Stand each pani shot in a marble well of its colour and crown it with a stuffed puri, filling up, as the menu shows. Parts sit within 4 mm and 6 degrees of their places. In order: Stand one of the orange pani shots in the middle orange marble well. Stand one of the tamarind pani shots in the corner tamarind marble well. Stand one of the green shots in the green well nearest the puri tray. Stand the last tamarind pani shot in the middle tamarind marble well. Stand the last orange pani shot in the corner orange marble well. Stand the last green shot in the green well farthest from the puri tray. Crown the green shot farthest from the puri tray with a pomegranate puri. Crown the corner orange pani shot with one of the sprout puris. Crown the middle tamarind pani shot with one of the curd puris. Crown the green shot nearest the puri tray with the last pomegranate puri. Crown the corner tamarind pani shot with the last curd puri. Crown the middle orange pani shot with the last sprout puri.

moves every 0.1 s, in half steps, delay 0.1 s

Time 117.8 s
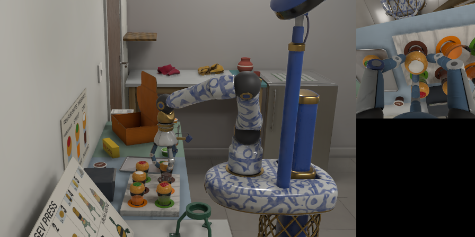C517 R490659623500600500438500421046t500469646i528517646m475514646e559569589

Rt500498500i502501500m498501500
Rt500497500i502501500m497502500
Rt500496500i503502500m497502500
Ri502501500m496503500
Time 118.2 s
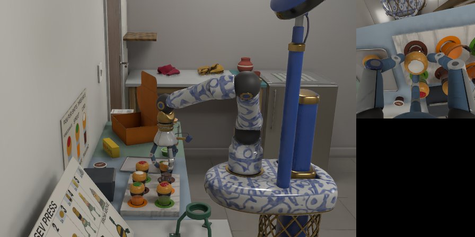C517 R490659623500600500438500421051t500466647i530519646m473516646e559569589

Ri501500500m496502500
Rt500499500
Ri500499500
hold
hold
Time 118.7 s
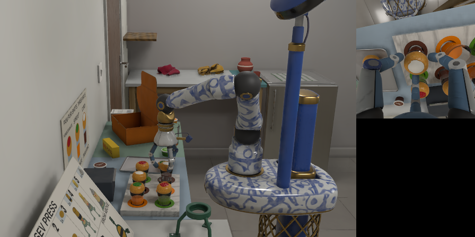C517 R490659623500600500438500421057t500463647i532519646m469518646e559569589

R500482500t500496500i503502500m496502500
R500464506e508494503
R498450525500498500500e503488513
R498448549500496500500e495478525
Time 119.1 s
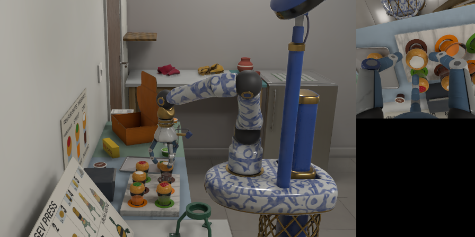C517 R490654625500600500439500421063t500460647i534520646m466520646e560569590

R496472575500496500500e475476535
R493504593500496500500i501500500e454478542
R490524599e442486542
R489536594502502499500e435494541
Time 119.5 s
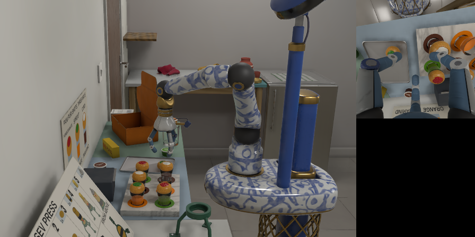C517 R488650642500600499441499419065t500460647i535520646m465520646e555564597

R490550583503504500500e432502537
R489560570501506502500e434510531
R493554543
R497540518
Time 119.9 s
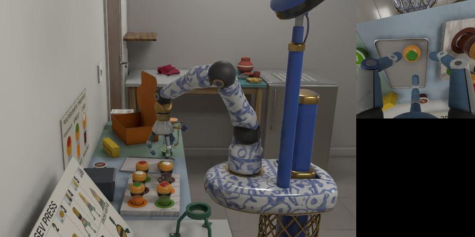C517 R486661659500600499438500421065t500460647i535520646m465520646e540564606

R501520504
R501506502
hold
hold
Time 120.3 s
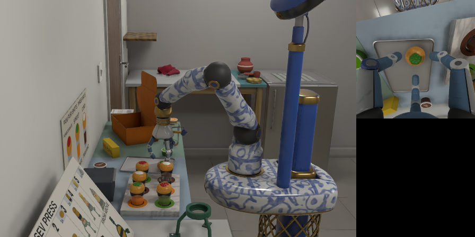C517 R486665660500600500438500421065t500460647i535520646m465520646e536565608

R498510501
R498522501
R498528501
R498530501t500503500i498499500m502499500
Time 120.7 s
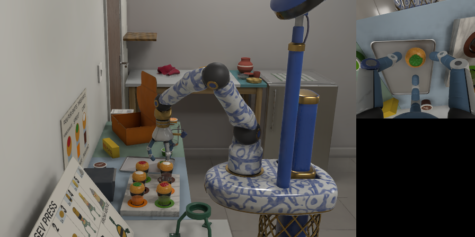C517 R486669660500600500438500421065t500460647i535520646m465520646e534565608

R500526500t500505500i496498500m504498500e483512496
R500518500t500505500
R500512500t500505500i496498500m504498500
R500506500t500505500i496498500m504498500
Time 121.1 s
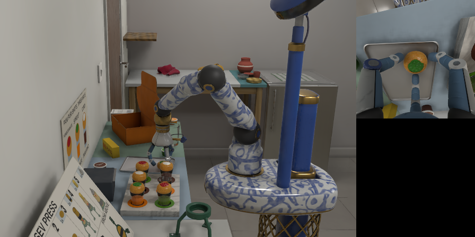C517 R486674660500600500438500421057t500464647i532519646m468518646e531568608

Rt500505500i496498500m504498500
Rt500505500i496498500m504498500
Rt500505500i496498500m504498500
Rt500501500i498499500m502499500
R500498500t500502499i497498499m503498499
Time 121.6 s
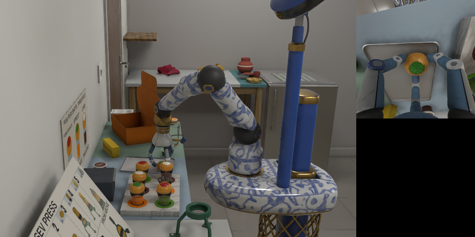C517 R486674660500600500438500421048t500470647i529517647m472517647e530568608

R500484500
R500466500m502498499
R500440494e534482494
R501420483e549480487
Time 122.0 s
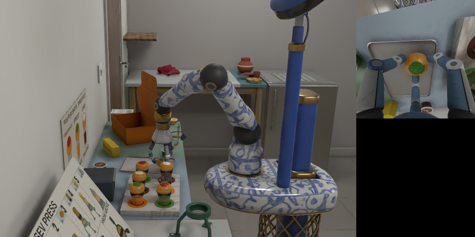C517 R486669660500600500438500421048t500470647i528517647m472516646e533566608

R504416465e558482482
R504418449e561488476
R505430435e559496470
R506444421e557504464
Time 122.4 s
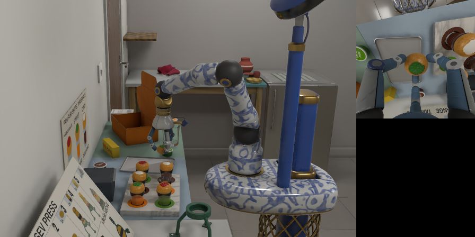C517 R486650651499600500438500421048t500470647i528517646m472516646e545562604

R507462413
R507478404
R507490401
R506498400499500498500e538524462
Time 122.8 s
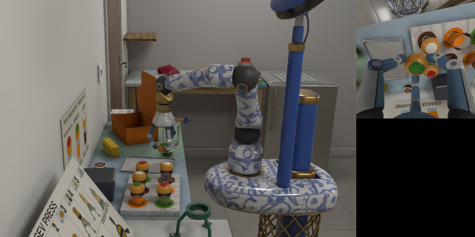C517 R488643631499600501438500421048t500470647i528517646m472516646e558564596

R506504400e531528463
R506508400e531526468
R508520408e525526471
R506534418
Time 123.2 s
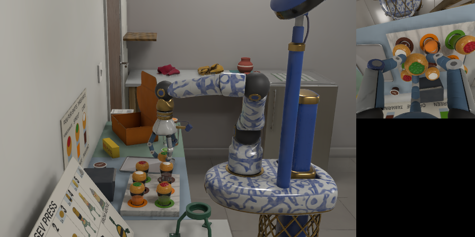C517 R489644610500600501438500421048t500470647i528517646m472516646e566570587

R503538445
R502532475
R500518494
hold
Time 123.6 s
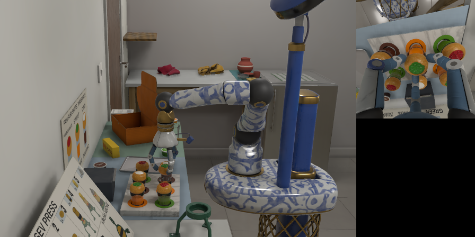C517 R490652600500600500438500421048t500470647i528517646m472516646e568574583

R500500500
hold
hold
R501510502
R501520502
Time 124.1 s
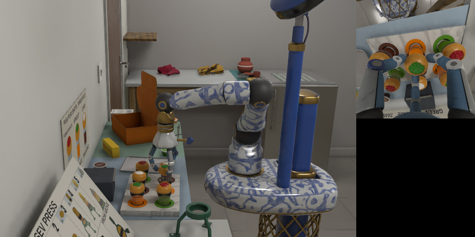C517 R490652600500600500438500421048t500470647i528517646m472516646e568574583

R502524499
R500524500
R500520500e495512491
R500514500
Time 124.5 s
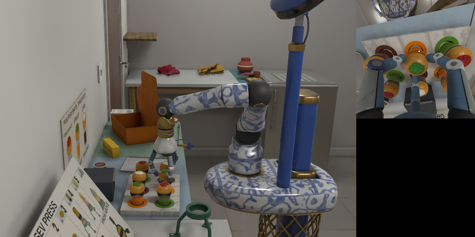C517 R490658600500600500438500421047t500470647i528517646m472516646e567575582

R500508500
hold
hold
Rt500501500i499499500m502500500
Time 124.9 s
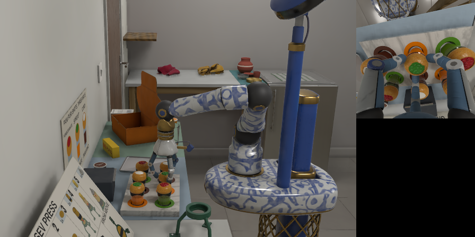C517 R490659600500600500438500421047t500470646i528517646m472516646e567577581

Rm501500500
Rt500499500i501500500m499500500
Rt500499500i501501500m498500500
Rt500498500i502501500m498501500
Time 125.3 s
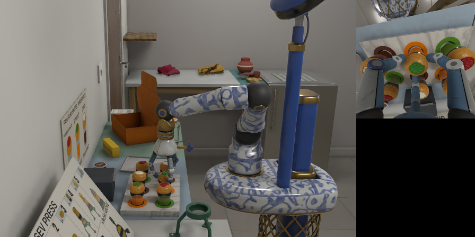C517 R490659600500600500438500421049t500469647i529517647m471516646e567577581

Rt500497500i503502500m497501500
Rt500495500m497502500
Rm499501500
Ri501500500m499501500
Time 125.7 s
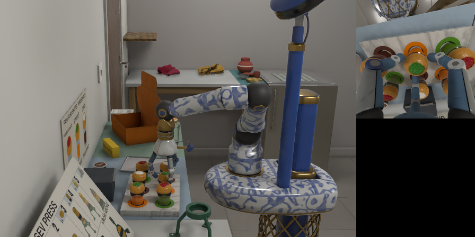C517 R490659600500600500438500421056t500465647i531518647m468518646e567577581

hold
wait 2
R500486500
R500470500
R501450502
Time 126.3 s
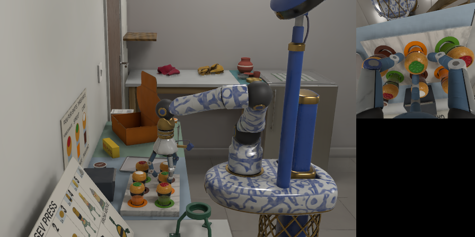C517 R490657599500600500438500421058t500463647i532518647m468518646e567576581

R503432503e512482514
R503422503e513482515
R504424502e512482516
R505442503
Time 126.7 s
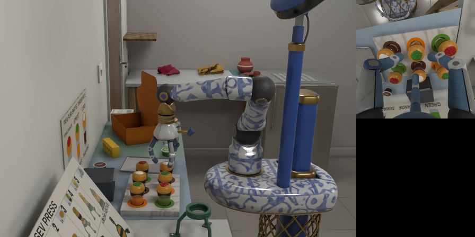C517 R491642600499600500438499421058t500463647i532518647m468518646e570572585

R505466503
R501484502
hold
hold
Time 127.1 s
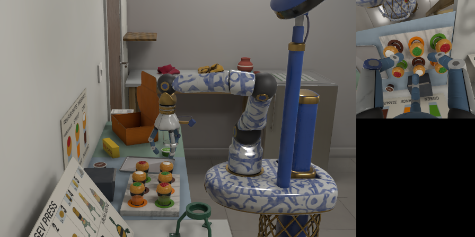C517 R491635600500600500438500421058t500463647i532518647m468518646e572570587

R501500502
hold
hold
hold
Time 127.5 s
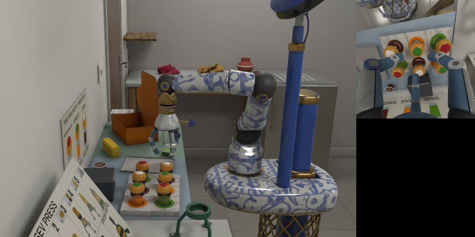C517 R491635600500600500438500421058t500463647i532518647m468518646e572570587

hold
R500500500
hold
hold
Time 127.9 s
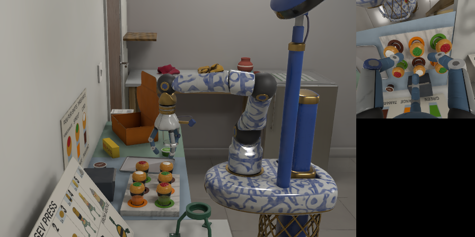C517 R491635600500600500438500421058t500463647i532518647m468518646e572570587

hold
hold
hold
hold
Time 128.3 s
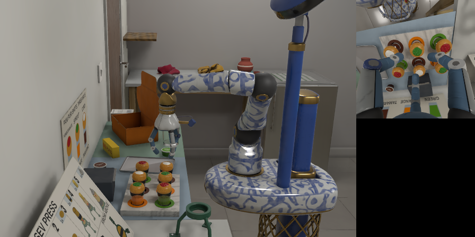C517 R491635600500600500438500421058t500463647i532518647m468518646e572570587

done
